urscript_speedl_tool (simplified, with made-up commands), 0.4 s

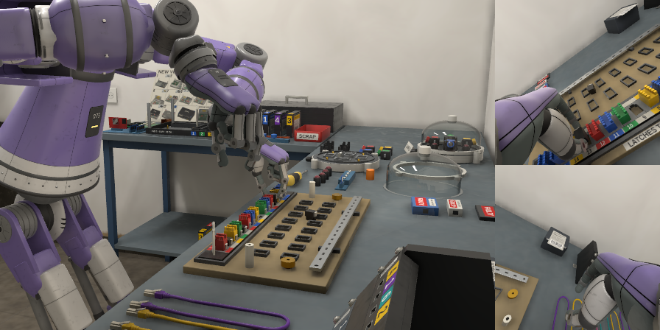R -17 165 805, 0 100 -1, 82 -1 -57, 19, tips 15 23 124, 15 70 125, 7 44 74, -10 40 66. L 56 334 1243, 5 100 -2, -94 5 33, 8, tips 15 -32 124, 15 -65 125, 7 -44 64, -10 -43 56. Base. Camera 384, 0 21 98, 100 0 0

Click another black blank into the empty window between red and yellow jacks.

right: speedl(in_tool([0.000, 0.000, 0.000, 0.00, 0.00, 0.00]), a=5)
right: rq_move(205)
right: set_thumb([0.000, 0.000, 0.000])
right: set_index([0.000, 0.000, 0.000])
right: set_middle([0.000, 0.000, 0.000])
right: set_ring([0.000, 0.000, 0.000])
left: speedl(in_tool([0.000, 0.005, 0.013, -0.04, 0.04, 0.05]), a=5)
left: rq_move(255)
left: set_thumb([0.000, 0.000, 0.000])
left: set_index([0.000, 0.000, 0.000])
left: set_middle([0.000, -0.002, -0.002])
left: set_ring([0.000, -0.002, 0.000])
set_base([0.000, 0.000, 0.000])
